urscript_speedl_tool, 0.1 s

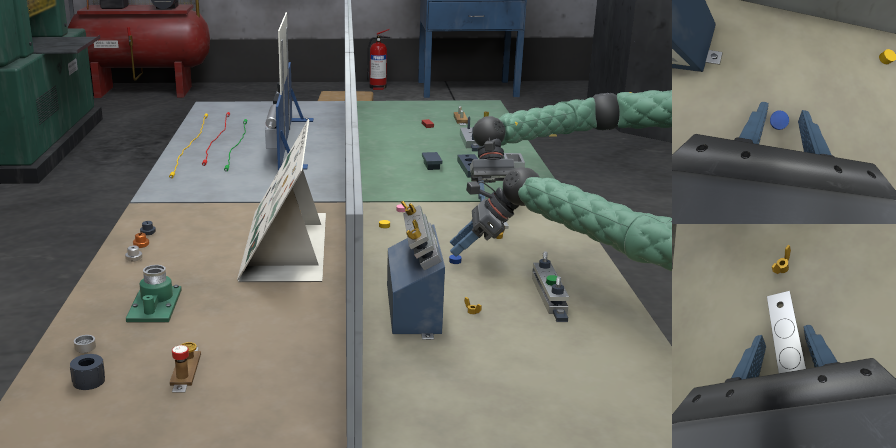R 418 812 2140, 2 75 -66, -100 0 -3, 55. L 278 810 1854, -68 73 7, 11 1 99, 44. Camera 1730, 0 38 93, 100 1 0

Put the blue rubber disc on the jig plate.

speedl(in_tool([0.003, -0.001, 0.001, 0.00, 0.00, 0.00]), a=5) # right
rq_move(128) # right
speedl(in_tool([-0.002, -0.012, 0.003, 0.00, 0.00, 0.00]), a=5) # left
rq_move(154) # left
